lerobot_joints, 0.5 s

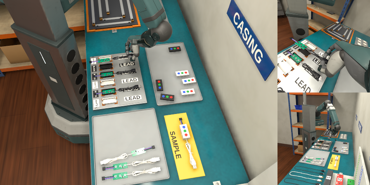R joints 98 57 85 76 -138, -32 -409 63, -38 20 -90, 65 75 -11, 4, tips 18 33 106, 18 60 108, 7 45 63. Torso joints 682. Base. Camera -643 -799 846, 50 28 -82, 48 -88 -1
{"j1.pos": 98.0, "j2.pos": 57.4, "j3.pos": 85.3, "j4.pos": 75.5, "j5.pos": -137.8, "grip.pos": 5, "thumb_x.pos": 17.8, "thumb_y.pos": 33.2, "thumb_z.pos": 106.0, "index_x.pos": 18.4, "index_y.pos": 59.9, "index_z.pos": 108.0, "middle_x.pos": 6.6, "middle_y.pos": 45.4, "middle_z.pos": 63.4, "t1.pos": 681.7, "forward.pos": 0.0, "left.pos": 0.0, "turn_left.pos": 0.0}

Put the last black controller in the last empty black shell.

{"j1.pos": 96.9, "j2.pos": 60.0, "j3.pos": 85.5, "j4.pos": 70.4, "j5.pos": -135.0, "grip.pos": 0, "thumb_x.pos": 17.8, "thumb_y.pos": 35.3, "thumb_z.pos": 104.9, "index_x.pos": 18.3, "index_y.pos": 55.9, "index_z.pos": 105.9, "middle_x.pos": 6.6, "middle_y.pos": 45.4, "middle_z.pos": 63.5, "t1.pos": 681.7, "forward.pos": 0.3, "left.pos": 0.0, "turn_left.pos": 0.0}
